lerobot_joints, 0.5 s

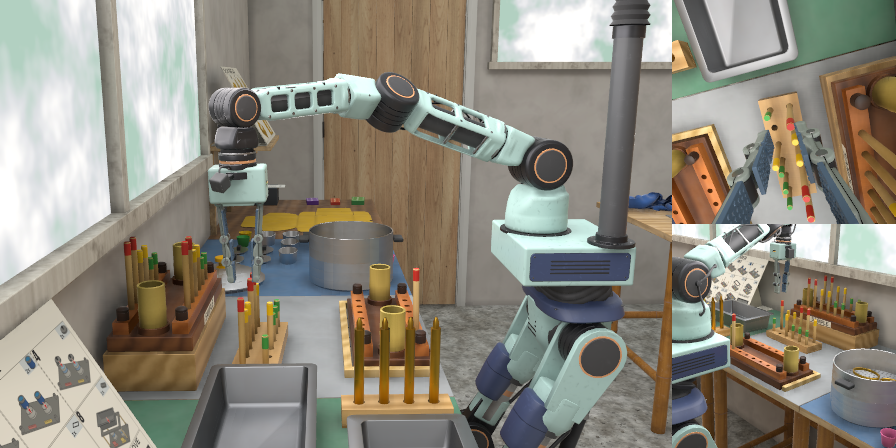R joints -8 66 53 43 -46 87 -50, 633 289 211, -2 0 -100, 100 1 -2, 29. Torso joints 386. Base. Camera 490 1442 541, -2 -98 -21, -100 2 0
{"j1.pos": -8.1, "j2.pos": 65.6, "j3.pos": 53.5, "j4.pos": 42.9, "j5.pos": -46.2, "j6.pos": 87.0, "j7.pos": -49.6, "grip.pos": 21, "t1.pos": 385.5, "forward.pos": 0.0, "left.pos": 0.0, "turn_left.pos": 0.0}

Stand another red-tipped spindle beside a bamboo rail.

{"j1.pos": -8.7, "j2.pos": 66.5, "j3.pos": 53.0, "j4.pos": 41.6, "j5.pos": -46.7, "j6.pos": 86.1, "j7.pos": -49.9, "grip.pos": 21, "t1.pos": 385.6, "forward.pos": 0.0, "left.pos": 0.0, "turn_left.pos": 0.0}
